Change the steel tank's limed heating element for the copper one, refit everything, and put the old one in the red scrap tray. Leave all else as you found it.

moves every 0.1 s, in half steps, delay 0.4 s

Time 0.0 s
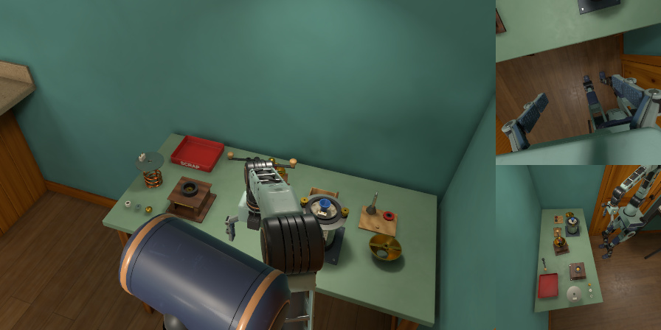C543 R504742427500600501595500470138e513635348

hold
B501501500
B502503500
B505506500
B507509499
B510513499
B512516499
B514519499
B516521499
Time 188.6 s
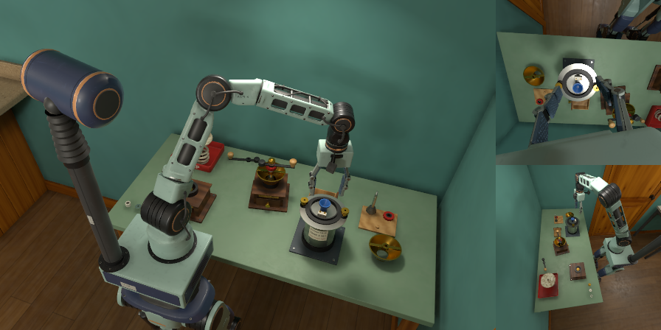C543 R561736475500600500400500503080e475650481

hold
hold
hold
hold
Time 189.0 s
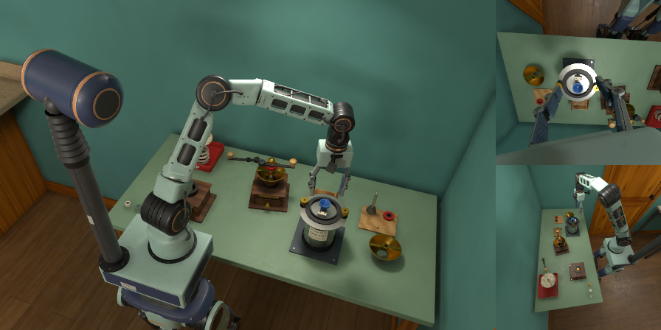C543 R561736475500600500400500503080e475650481

done
